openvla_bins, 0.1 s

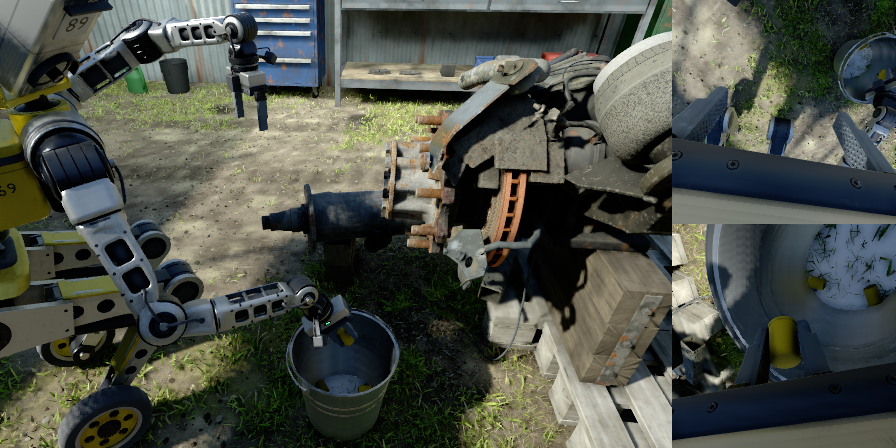R 27 286 1027, 49 65 58, -84 53 11, 28. L -214 -266 1034, 0 83 56, 62 44 -65, 110. Camera 1096, 0 -83 -56

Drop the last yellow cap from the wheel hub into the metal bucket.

128 128 128 128 128 128 0 128 128 128 128 128 128 255
